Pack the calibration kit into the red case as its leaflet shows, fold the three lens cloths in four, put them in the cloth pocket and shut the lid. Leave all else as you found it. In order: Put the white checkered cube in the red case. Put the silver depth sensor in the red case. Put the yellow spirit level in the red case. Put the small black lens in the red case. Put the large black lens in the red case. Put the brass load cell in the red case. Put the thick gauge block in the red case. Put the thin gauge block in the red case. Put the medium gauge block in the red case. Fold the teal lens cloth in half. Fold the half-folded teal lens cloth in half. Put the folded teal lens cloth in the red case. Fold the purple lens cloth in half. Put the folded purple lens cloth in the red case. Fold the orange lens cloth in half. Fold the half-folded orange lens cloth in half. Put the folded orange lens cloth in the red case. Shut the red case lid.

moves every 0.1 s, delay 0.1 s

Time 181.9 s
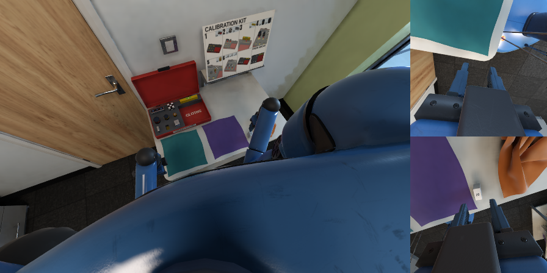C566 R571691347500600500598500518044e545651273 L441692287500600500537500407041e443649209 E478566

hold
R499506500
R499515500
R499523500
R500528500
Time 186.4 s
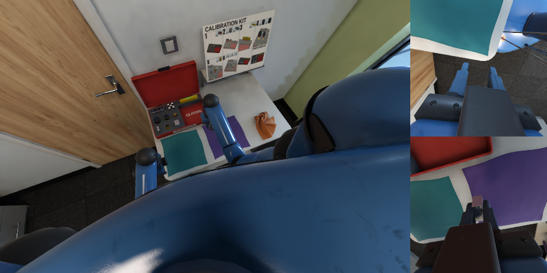C566 R498691353501600500594499533020e534649283 L441692287500600500537500407041e443649209 E478566

R450498504500496501500
R451498504500497501500
R451498505500498500500
R451499505
R451498504
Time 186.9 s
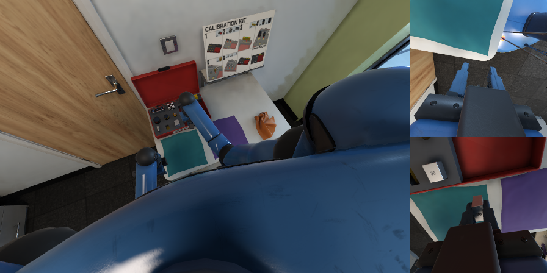C566 R471691355501600500593499537020e520644294 L441692287500600500537500407041e443649209 E478566

R453498504
R456498504
R459499503
R462499503
R466499503
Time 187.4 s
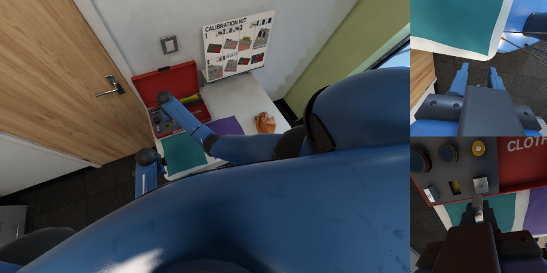C566 R447691357501600500593499537020e505635302 L441692287500600500537500407041e443649209 E478566

R470501503
R475505502
R484511501500500501500
R492515501
R498515500
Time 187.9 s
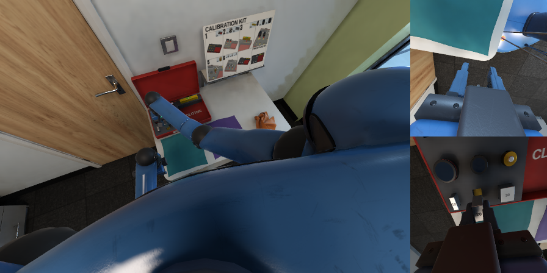C566 R436696358501600500593499537020e496627306 L441692287500600500537500407041e443649209 E478566

R500512500
R500506500
hold
hold
hold
R501499500
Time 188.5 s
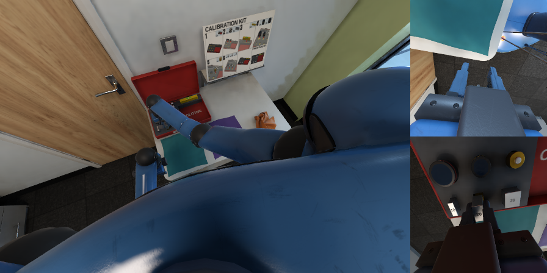C566 R436700358500600500593500537020e496627307 L441692287500600500537500407041e443649209 E478566

R502500501
R501502501
R500503500
R500503500
R500502500
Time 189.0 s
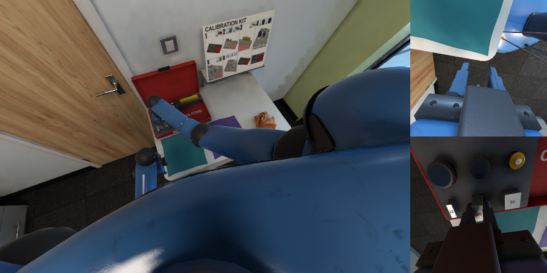C566 R436701358500600500593500537020e495627307 L441692287500600500537500407041e443649209 E478566

R500502500
R500503500
R500504500
R501504499
R501504499
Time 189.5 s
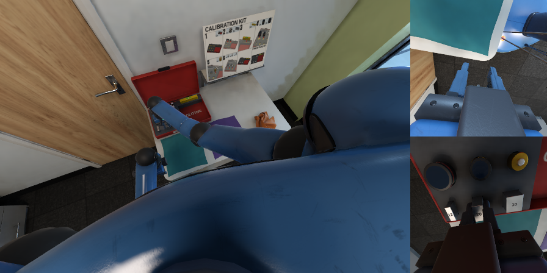C566 R436703358500600500593500537020e495626308 L441692287500600500537500407041e443649209 E478566

R500503500
R499502500
R500502500
R500502500
R500501500
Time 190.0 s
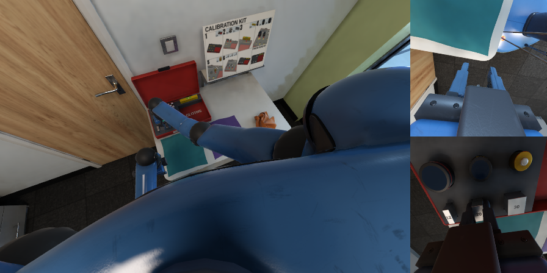C566 R436706358500600500593500537020e494625308 L441692287500600500537500407041e443649209 E478566

R500501500
R500501500
hold
hold
R500501500
hold
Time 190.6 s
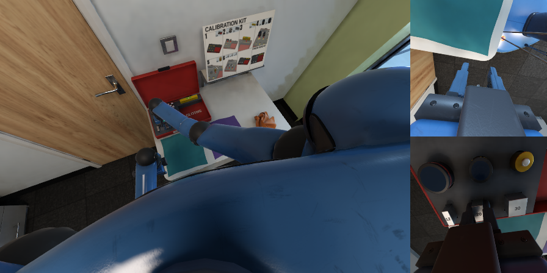C566 R436706358500600500593500537020e494625309 L441692287500600500537500407041e443649209 E478566

hold
R501501499500500500516
hold
hold
hold
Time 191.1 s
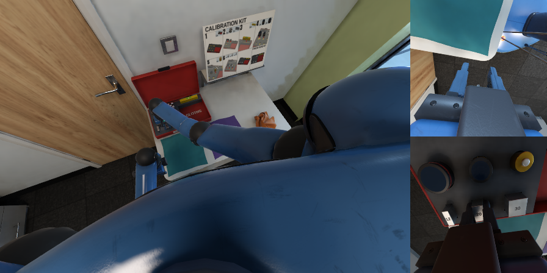C566 R436706358500600500593500537029e494625308 L441692287500600500537500407041e443649209 E478566

hold
hold
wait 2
R499495500500500500510 L500501500500500500505
R499489500
R500483500 L501502500
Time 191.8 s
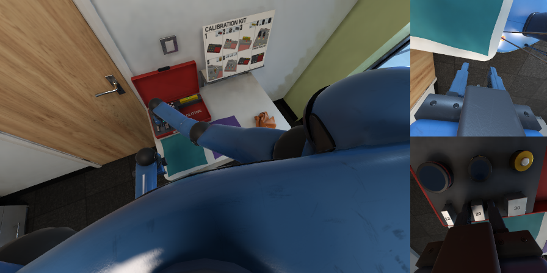C566 R436705358500600500593500537036e495626308 L441692287500600500537500407041e443649209 E478566

R502481498 L501503500
R506480495 L501504501
R509480493500499500500 L501504501500501500500
R511486492500495500500 L502504501
R510494492500491499500 L502505500
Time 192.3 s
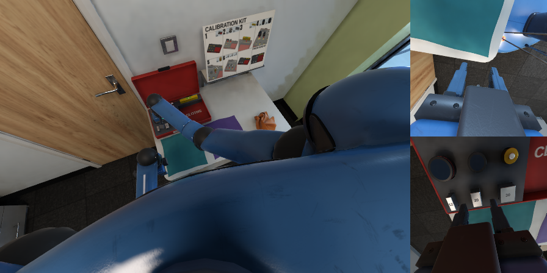C566 R439694356500600500592500539045e500632303 L441694288500600500537500407046e443649209 E478566

R512499490500488499500 L501506501
R515500488500485500500 L501506501500501500500
R519502485500484500500 L502506501
R523503482500483500500 L502507501
R524504480499483500500 L502507501500501500500
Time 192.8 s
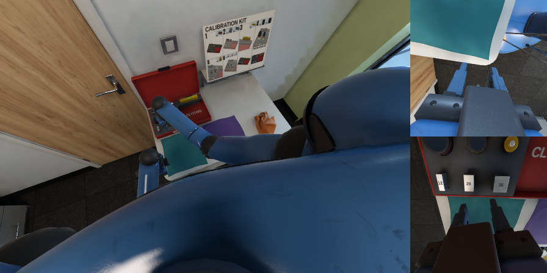C566 R447694349500600501579500562045e509640295 L442698288500600500536500407046e443649209 E478566

R524503480499483500500 L502507501
R524503480500483499500 L502508501
R524504481500483499500 L501508501501501500500
R524504481500483500500 L501507501
R524503481500483500500 L502507500
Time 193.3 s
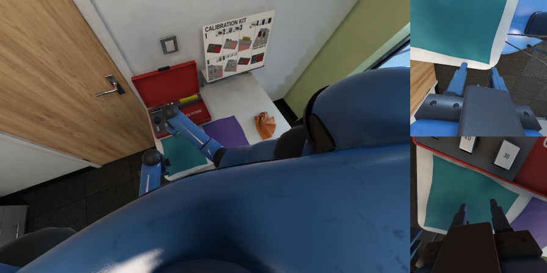C566 R460696338500600500554500584045e522647285 L443702289500600500534500406046e443649209 E478566

R524503480500483500500 L502507501500501500500
R523503480500483499500 L501507501
R523504480499483499500 L501507501500501500500
R523504481499483500500 L501508501
R524503481500483500500 L501508501
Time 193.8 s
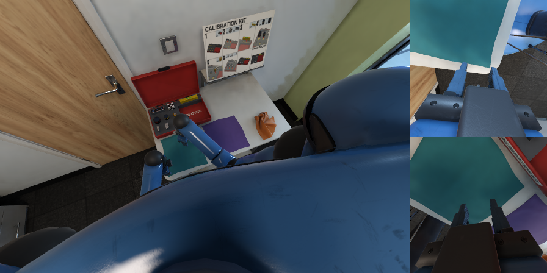C566 R473698327500600500524500597045e534650274 L444706289500600500533500406046e442650209 E478566

R523503481500483500500 L501507500
R520504483500483500500 L501507500
R517504486500483500500 L501508500
R514504488500484499500 L501507501
R512505489500486499500 L500506501
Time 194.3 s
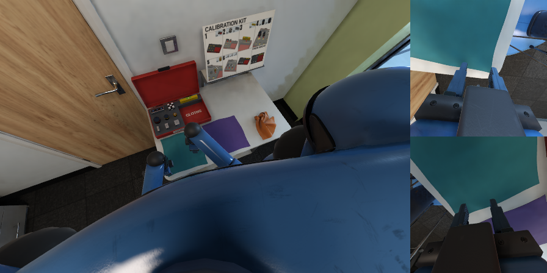C566 R485700318500600500491500600045e544651265 L444710290500600500533500405046e442650210 E478566

R513509487500489500500 L500506500
R515513484500492500500 L500506499
R515517483500494500500 L501505500
R512519485500495500500 L500504500
R508519488500496500500 L500503500
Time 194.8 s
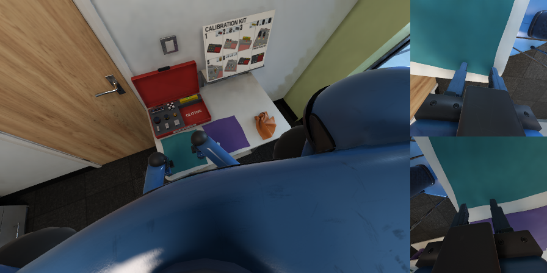C566 R491706311500600500474500597045e552650259 L445713290500600500533500406046e442650210 E478566

R505518490500496500500 L500503500
R503515493500497500500 L500503500
R502512494500497500500 L500502500
R501506496 L500501500
R501502499
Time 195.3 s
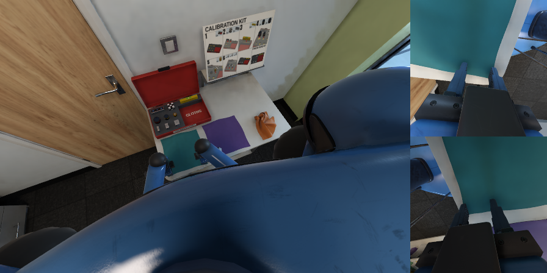C566 R494715306500600500467500594045e556649256 L445715290500600500533500406046e442650210 E478566

hold
hold
hold
R500500500 L500501500
R500501500
R500502500
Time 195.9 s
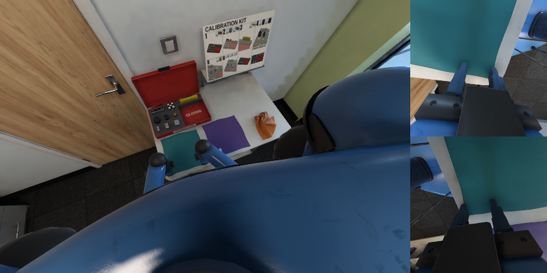C566 R495715306500600500467500594045e556649256 L445716290500600500533500406046e442650210 E478566

R500502500 L500501500
R500502500
R500502500
hold
L500501500
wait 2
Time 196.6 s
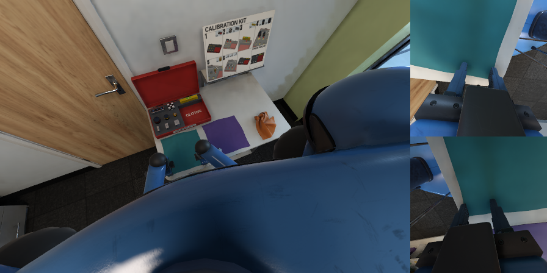C566 R494716306500600500467500594045e556649256 L444716290500600500533500406046e442650210 E478566

hold
R500502500500500500497 L500501500500500500497
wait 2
L500502500
R500502500500500500497
L500501500500500500497
R500502500500500500497
L499501500500500500497
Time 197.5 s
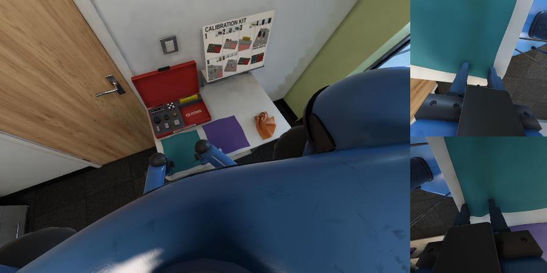C566 R494716306500600500467500594037e556649256 L445716290500600500533500406040e442650210 E478566

R500502500500500500497
L500502500500500500497
R500502500500500500497
L500501500500500500497
R500502500500500500497
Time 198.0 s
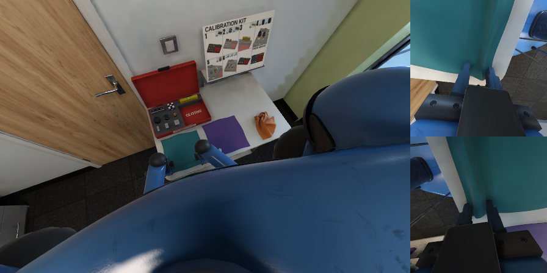C566 R494716306500600500467500594031e556649256 L444716290500600500533500405031e442650210 E478566

L500501500500500500497
R500502500500500500497
L500502500500500500497
R501502500500500500497
L500501500500500500497
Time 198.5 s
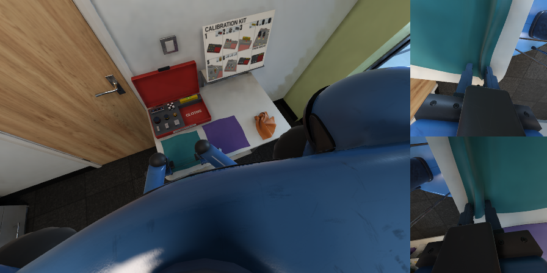C566 R494716306500600500467500594023e556649256 L444716290500600500533500405026e442650210 E478566

R500502500500500500497
L500502500500500500497
R501503500500500500497
L500501499500500500497
R500502500500500500497
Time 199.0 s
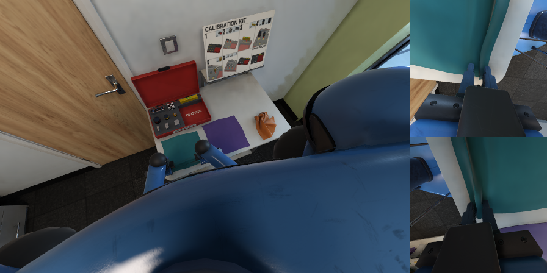C566 R494716306500600500467499594018e556649256 L445716290500600501533500405017e442650210 E478566

L499502500500500500497
R501502500499500500497
L500501500500500500497
R500503500500500500497
L500501500500500500497
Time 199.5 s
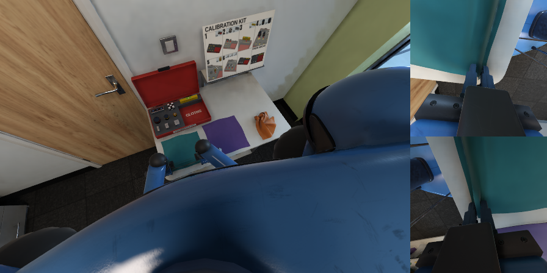C566 R494716306500600500467500594011e556649256 L444716290500600501533501405012e442650210 E478566

hold
R500502500 L500502501500500500497
hold
L499501500500500500497
R500503500
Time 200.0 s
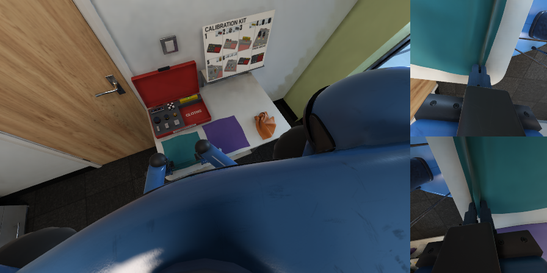C566 R494716306500600500467500594011e556649256 L445716290500600501533501405003e442650210 E478566

hold
L500502500499500500507
hold
R500502500
hold
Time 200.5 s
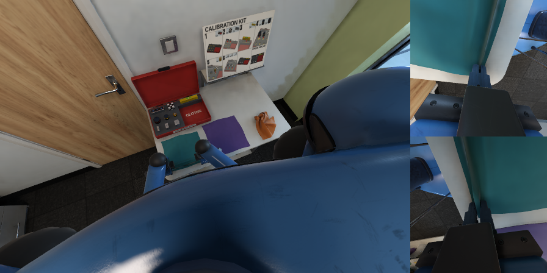C566 R494716306500600500467500594011e556649256 L444716290500600500533500405003e442650211 E478566

R500503500
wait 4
R500502500
hold
hold
R500503500
hold
hold
hold
R500503500500500500496 L500502500500500500504
R500503500500500500504
hold
hold
hold
R501503500500500500504
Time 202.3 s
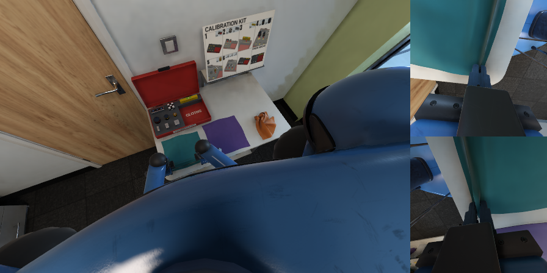C566 R494716306500600500467499594010e556649256 L445716290500600500533500405003e442650210 E478566

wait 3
R500499501 L499499501
R500496502 L499495502
R499492504 L499491504
R498489504 L498489505
R498488506 L498487507
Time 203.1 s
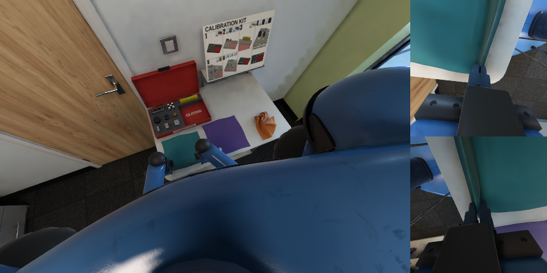C566 R494714307500600500467500594010e555650256 L444713291500600500533500405003e442650211 E478566

R497487508 L498486509
R496485511 L496485511
R496485513 L495485513
R495487515 L495487515
R495488516 L495488516
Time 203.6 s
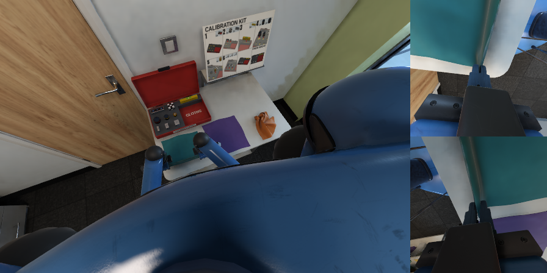C566 R492707312499600500467500594010e552650258 L442706296500600500533500405003e443651216 E478566

R495490517 L495490517
R494492517 L495492517
R494494518 L494494517
R494496519 L494496519
R494499519 L494499519
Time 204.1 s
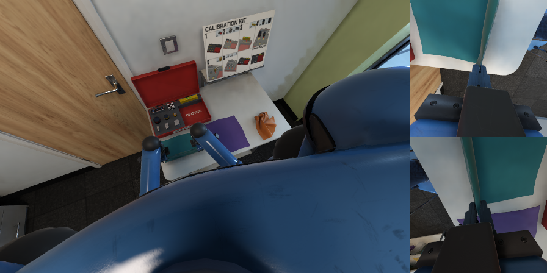C566 R489701322500600500467500594010e543651266 L439701306500600500533500406003e443651228 E478566

R494501518 L494501518
R494503518 L494503518
R494505518 L494504518
R495507516 L495507517
R495509515 L495509516
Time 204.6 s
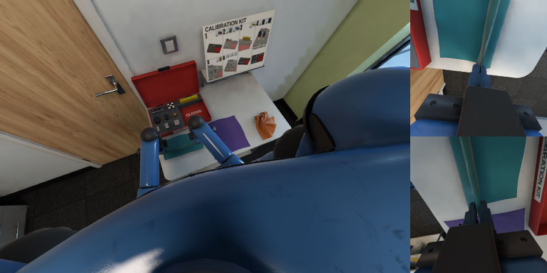C566 R486703333500600500467500594010e537651273 L436702316500600500533500405003e442650238 E478566

R495511515 L495511515
R496512514 L496512513
R496512512 L496512511
R497512509 L497512509
R498511506 L498511507
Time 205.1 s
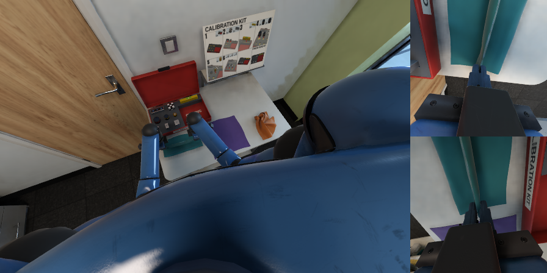C566 R483710340500600500467500594010e533650278 L433709324500600500533500405003e441649245 E478566

R499510505 L498509505
R499508503 L499508504
R499506503 L499507503
hold
R500501500
